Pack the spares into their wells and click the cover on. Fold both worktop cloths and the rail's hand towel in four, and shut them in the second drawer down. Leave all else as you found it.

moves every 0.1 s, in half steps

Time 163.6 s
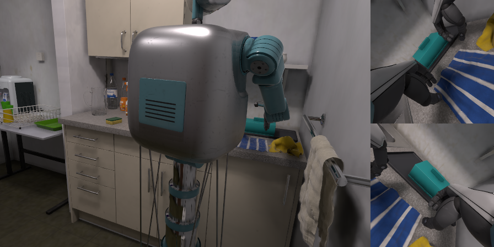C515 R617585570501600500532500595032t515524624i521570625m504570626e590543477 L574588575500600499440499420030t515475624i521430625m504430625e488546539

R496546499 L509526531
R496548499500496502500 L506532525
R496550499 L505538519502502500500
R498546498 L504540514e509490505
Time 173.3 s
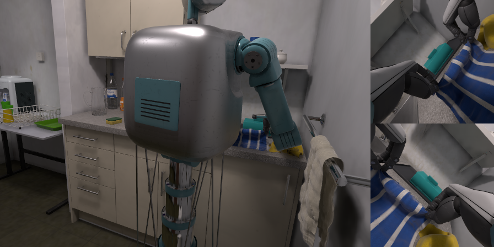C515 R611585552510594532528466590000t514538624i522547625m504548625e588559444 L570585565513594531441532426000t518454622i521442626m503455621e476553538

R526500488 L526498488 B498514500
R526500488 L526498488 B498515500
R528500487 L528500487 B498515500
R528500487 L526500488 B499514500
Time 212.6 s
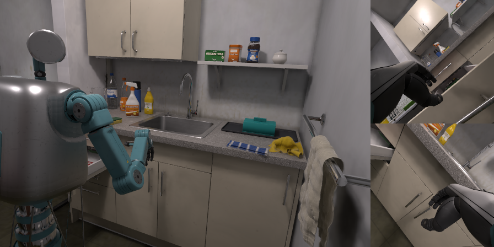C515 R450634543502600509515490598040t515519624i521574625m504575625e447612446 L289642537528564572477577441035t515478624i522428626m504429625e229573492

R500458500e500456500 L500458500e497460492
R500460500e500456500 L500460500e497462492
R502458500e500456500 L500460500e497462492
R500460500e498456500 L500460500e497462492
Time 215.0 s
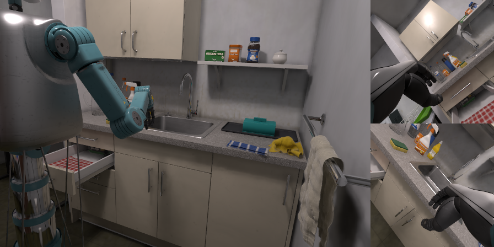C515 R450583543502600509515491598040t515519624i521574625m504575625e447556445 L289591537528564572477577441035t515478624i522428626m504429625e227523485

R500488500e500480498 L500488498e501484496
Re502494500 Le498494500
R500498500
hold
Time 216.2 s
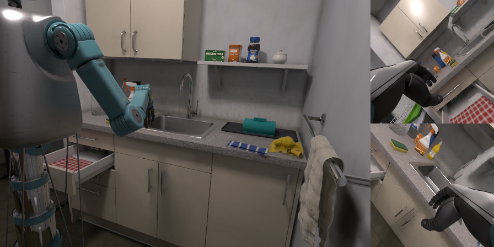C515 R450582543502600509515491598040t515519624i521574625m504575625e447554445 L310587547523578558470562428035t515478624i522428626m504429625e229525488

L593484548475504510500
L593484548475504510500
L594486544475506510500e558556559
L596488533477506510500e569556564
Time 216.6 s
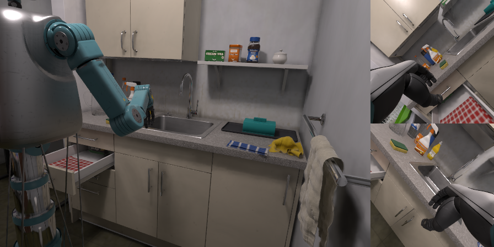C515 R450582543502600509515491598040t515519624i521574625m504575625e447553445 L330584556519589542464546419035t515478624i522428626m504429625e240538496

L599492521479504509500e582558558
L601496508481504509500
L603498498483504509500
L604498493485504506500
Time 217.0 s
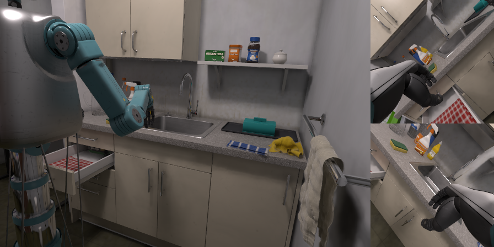C515 R450582543502600509515491598040t515519624i521574625m504575625e447553445 L351584557514595530459533415035t515478624i522428626m504429625e259550506

L602498494485504506500
L603498496485504506500e611524533
L603498496485504506500e613514532
L603498496485504506500e612506527
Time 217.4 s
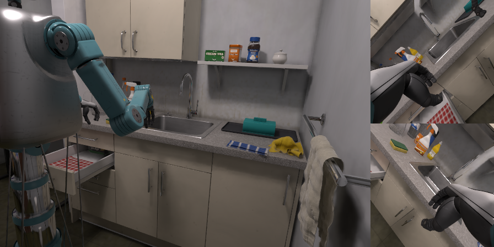C515 R450582543502600509515491598040t515519624i521574625m504575625e447553445 L373584555509598518455521413035t515478624i522428626m504429625e283556512

L602500494485502508500e613498520
L602498494487502508500
L598498494487504506500
L588498496486504504500
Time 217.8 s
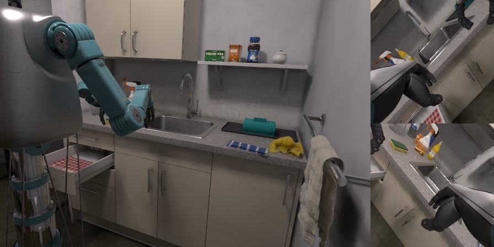C515 R450582543502600509515491598040t515519624i521574625m504575625e447553445 L394584554504600508452509413035t515478624i522428626m504429625e307554516

L572500496488502504500e574472518
L554500497492502503500e549470527
L534498499e529472528
L516498499498500500500e513484516
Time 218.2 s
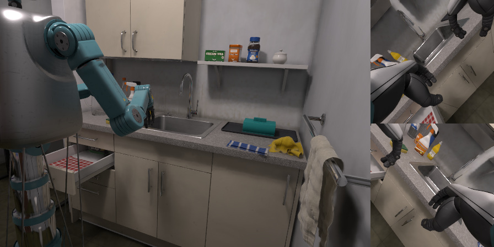C515 R450582543502600509515491598040t515519624i521574625m504575625e447553445 L405583553501600503451504413035t515478624i522428626m504429625e319548520

hold
L500500500
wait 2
B502497499
B507491497
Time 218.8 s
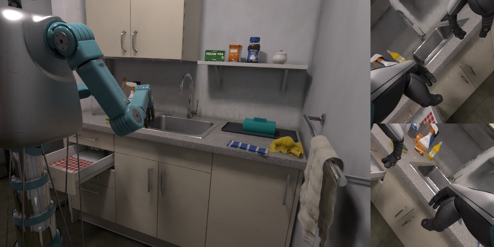C515 R450581543502600509515491598040t515519624i521574625m504575625e447553445 L405583553502600503451503413035t515478624i522428626m504429625e320548521

B512484495
B517478492
L504502501 B521472490
B525467489
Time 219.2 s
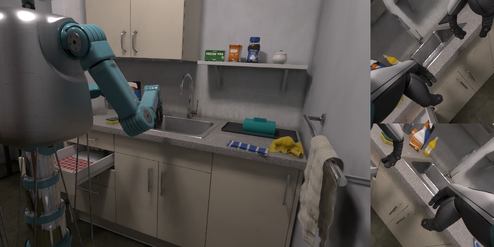C515 R464582544502600509518491598040t515519624i521574625m504575625e458554446 L419583555502600503449503414035t515478624i522428626m504429625e333548525

B529462487
B532458485
B535454484
B537450483
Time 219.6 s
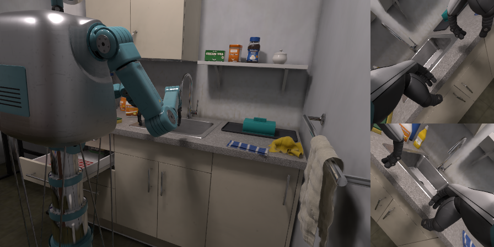C515 R490582545503600508522491597040t515519624i521574625m504575625e480554448 L446583558502600503445503416035t515478624i522428626m504429625e359548532

B539448483
B541446482
B541445481
B541444481
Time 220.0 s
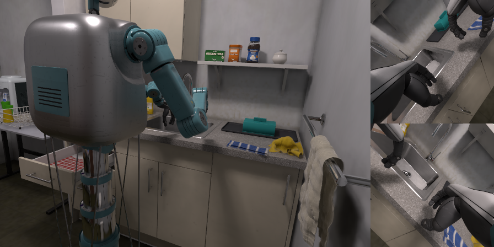C515 R519582546503600508527491596040t515519624i521574625m504575625e509553449 L476583561502600503441503419035t515478624i522428626m504429625e392548540

B541445481
B541446481
B539448482
B537451484
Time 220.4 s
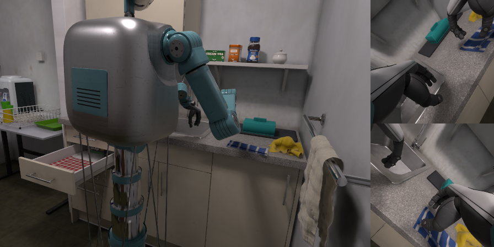C515 R554582544503600508532491594040t515519624i521574625m504575625e537553448 L512584562502600503437503423035t515478624i522428626m504429625e426548545

B534454485
B531458485
B528463487
B525468489
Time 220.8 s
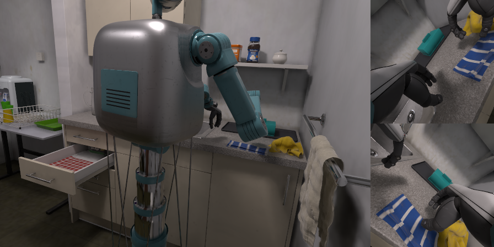C515 R585582541504600508537491592040t515519624i521574625m504575625e560553446 L543584560502600502433503426035t515478624i522428626m504429625e453548548

B521473491
B516479493
B511485495
B507491497
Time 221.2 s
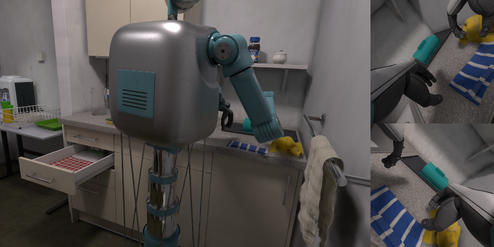C515 R598582539504600508539491592040t515519624i521574625m504575625e571553445 L557584560502600502431503427035t515478624i522428626m504429625e467548550

hold
hold
hold
hold
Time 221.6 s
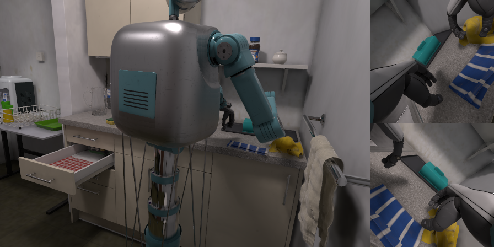C515 R600582539504600508539491591040t515519624i521574625m504575625e572553445 L558583560502600502431503428035t515478624i522428626m504429625e468548550

hold
hold
hold
R501510496t500501500i500499500m500499500 L508510497t500499500i499501499m500501500e507494505
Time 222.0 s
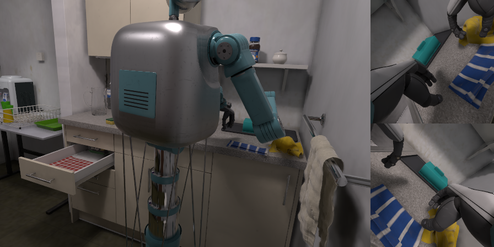C515 R600582539504600508539491591040t515519624i521574625m504575625e572553445 L559584560502600502431503428035t515478624i522428626m504429625e468548550

R507522493498500500500i501500500m500500501 L517520493500498500500e515486508
R513534490496498503500t501513498i500493499m500496499 L525528490500496500500t500499500e523482504
R512540488494498503500t500502500i500498500m500498500 L526534488500494500500e528482499
R512544486494498503500t500507499i500495499m500496499 L528538487e530482495
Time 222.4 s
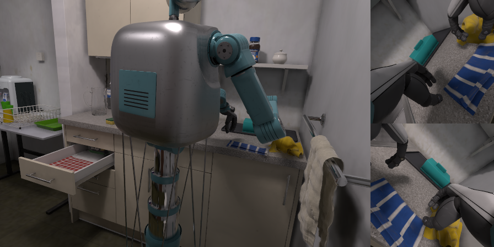C515 R602588537503600505539494592029t516526623i521570625m504572625e572553443 L563589558502600502433503426033t515477624i521430625m504430625e473544550

R510544488t502520494i500486496m500491498 L527538490500496500500e531482493
R510546488498500500500t500501500i500499500m500499500 L523540490500496500500e527482494
R507546491498500500500t499492502i500505502 L517542493e523486494
R505538495 L512536496e515490494
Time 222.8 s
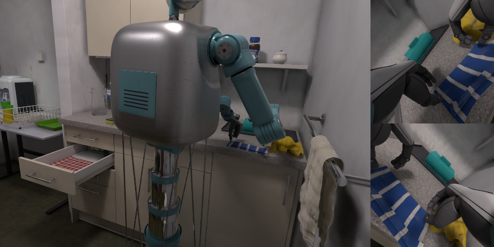C515 R604598534502600503538496592023t516530623i521567625m504569625e571554442 L568598556502600503435503424033t515477624i521430625m504430625e479541549

R502528500 L506528497e509494494
R500516500 L502514500e504496497
Le500498500
R500500500
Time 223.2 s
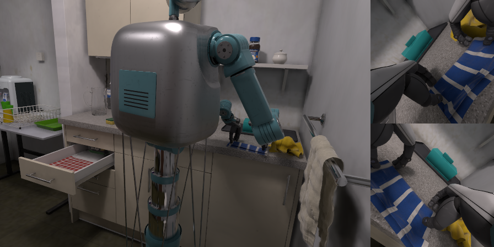C515 R604602534502600503538496592031t515524624i521570626m504570625e571554442 L569602555502600503435503424033t515477624i521430625m504430625e481540548

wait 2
R500502500 L500502500
R500504500 L500506500
R500506500 L500506500
L500506500
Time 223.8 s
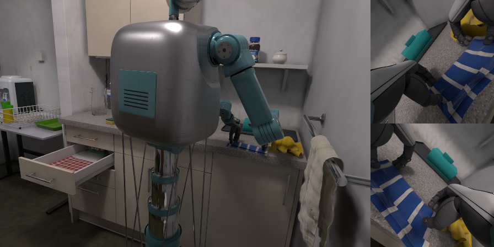C515 R604602534502600503538496592031t515524624i521570626m504570625e570554442 L569602556502600503435503424033t515477624i521430625m504430625e481540548

R500504500 L500506500
R500506500
Rt501499500 L500506500
L500506500t501499500
L500506500500498500500
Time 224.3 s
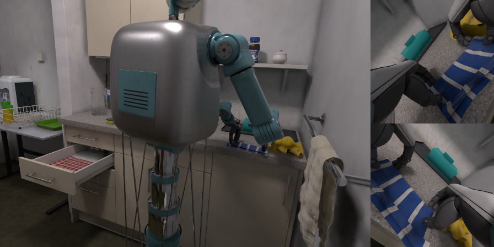C515 R604603534502600503538496592031t515524624i521570626m504570625e570554442 L569603555502600503435503424032t514477624i521430625m504430625e481540547

hold
hold
Rt501501501i500497500m500498501 Lt501497500i500501500m500502500
Rt501504501i500494500m500496501 Lt501495500i500504500m500504500
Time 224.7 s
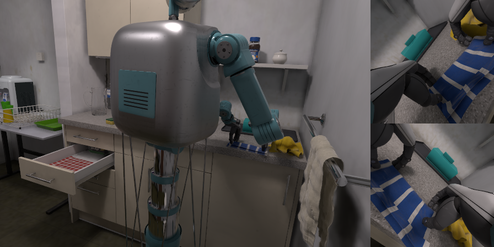C515 R604603534502600503538496592030t515524624i521568626m504570625e570554442 L569603555502600502435503424030t514476624i521430625m504431625e481540547

Rm500495500 Lm500504500
Rt501506500i500494500m500494500 Lt501496500i500504500m500505500
Rt500507500i500494500m500494500 Lt500496500i500504500m500505500
Ri500494500m500495500 Lm500505500
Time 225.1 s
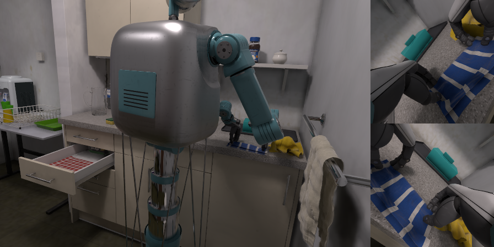C515 R604602534502600503538496592016t515530625i521560626m504562626e571554442 L569603555502600502435503424020t515471624i521435625m505437625e481540547

Rt500506500i500494500m500494500 Lt500496500i500504500m500505500
Rt500507500i500494500m500494500 Lt500496500i500504500m500505500
Rt500507499i500493499m500494499 L498508502t501496500i500504500m500505500
Rt500507499i500493499m500494499 Lt501496500i500504500m500505500
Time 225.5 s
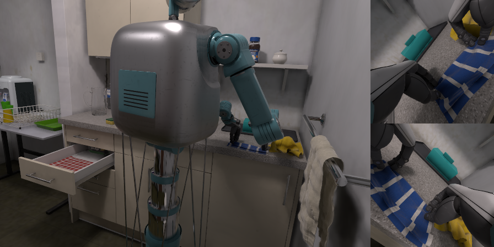C515 R604603534502600503538496592003t515536625i521553626m504556625e570554442 L569603555502600503435503424011t515467624i521440625m505443625e481540547

Rt500507499i500494499m500494499 Lt500496500i500504500m500505500
Ri500495499m500495500 L500506500500500500500t500496500i500504500m500505500
Rt500505500i500496499m500495500 Lt500496500i500505500m500505500
Rt500506500m500494500 Lt500495500i500505500m500506499
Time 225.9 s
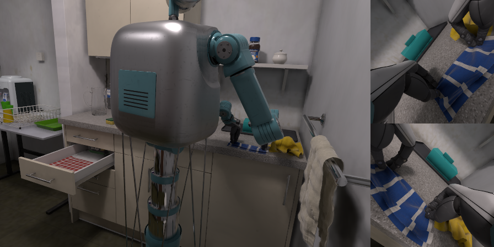C515 R604603534502600504538496592000t515539625i522549625m504551626e570554442 L569603555502600503435503424005t515465625i521444625m504446626e481540547

R502508500498500502500t500507499 L498508502t500494500i500505500m500507499
Ri499499500m500498499 Lt500499500i500505500m500502499
R502508498t503522491i498486494m501492495 Lt500500499i500506499
Rt505539480i496475487m502486492 Lt501488497i500506498m500505498
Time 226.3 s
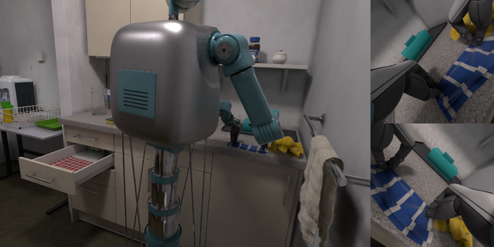C515 R604603534501600503538497592000t514541625i520548625m504550626e571554443 L569603555502600503435503424000t515464625i521449626m504449626e481540547

R502506498t508549467i497468479m502481488 Lt503470488i498517492m501512495
Rt509549468i497469480 Lt506455475i497527484m501517490
R502506498 Lt507452469i496531480m501518488
L500508500i495530481
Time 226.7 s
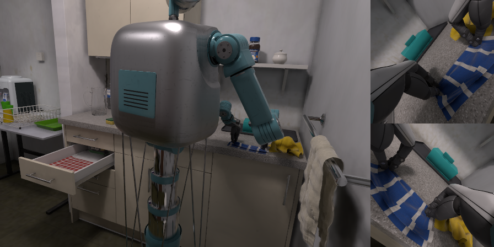C515 R604603534501600503538497592000t513543625i521545624m504550626e571554442 L569603555502600503435503424000t515461625i521449626m504451625e481540547

hold
R502508500i495472482 Lm502517490
Lt507453470i496533480m502517490
hold
Lm502518489
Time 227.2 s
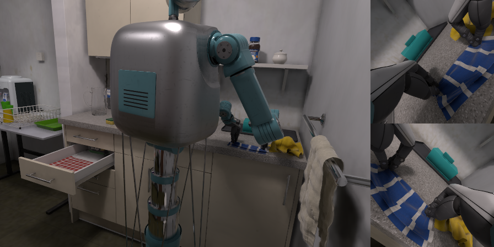C515 R604603534501600503538497592000t513543625i521544624m504550626e571554443 L569603555502600503435504424000t515460624i522448626m504452625e481540547

Lt507452469
R500506498
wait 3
R502508498
hold
hold
R498492498 L496494501e496496515
R496476499 L494476501500502500500e493486532
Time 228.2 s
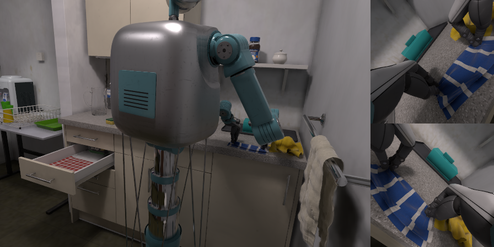C515 R604601534501600503538497592000t513543625i521544624m504550626e571554442 L569602555502600503435503424000t515460624i522448626m504452625e481540548

R494456501500502500500 L492456501500504500500e493474544
R488444500500504500500 L488446500e493470546
R482444501500504500500 L482444503498504500500e487472547
R476448502500504500500 L477446506e481480544
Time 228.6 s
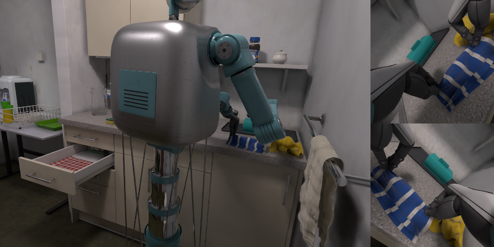C515 R601590534501600503541497591000t513545624i521544624m504550626e572554442 L566590556503600502433503426000t515460624i522448626m504452625e479534558

R466452505500506500500 L467452509500506502500
R458458505500506500500 L459458513500506502500
R450466506500506500500 L456464515500506500500
R448472506498506500500 L454472516500506500500
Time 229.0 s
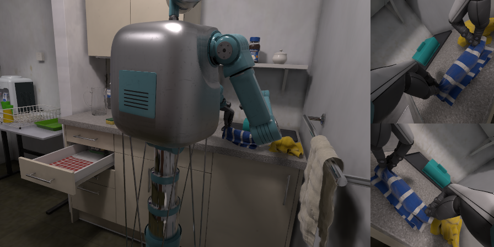C515 R592582535502600503545497589000t513545624i521544624m504550626e569555443 L557582558503600502430504429000t515460624i522448626m504452625e471532567

R447476509498506500500 L454476518500506500500
R445476509500506500500 L454478518498506502500
R442478507500506500500 L454478516498506502500e456486531
R446478507500506500500 L454480516500506500500e456484531
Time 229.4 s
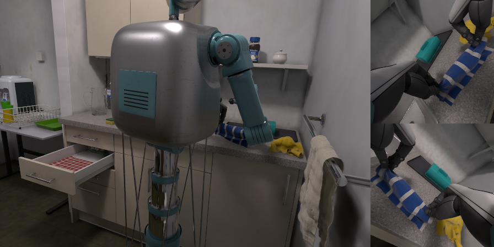C515 R581577537502600502548497588000t513545624i521544624m504550626e564558447 L548577562502600502427503432000t515460624i522448626m504452625e461531573

R456482505500504500500 L462482514
R468486505500502500500 L473488510500504500500
R484492503 L487492506
R494498501
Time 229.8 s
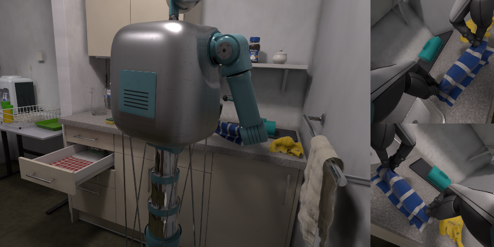C515 R574574538502600503550497587000t513545624i521544624m504550626e561559450 L542574564503600502425504434000t515460624i522448626m504452625e455529577

hold
hold
hold
hold
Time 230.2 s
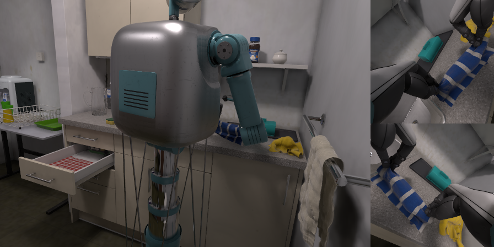C515 R574574538502600502550497587000t513545624i521544624m504550627e561559450 L542574564503600502425503434000t515460624i522448626m504452625e455529577

hold
hold
hold
hold
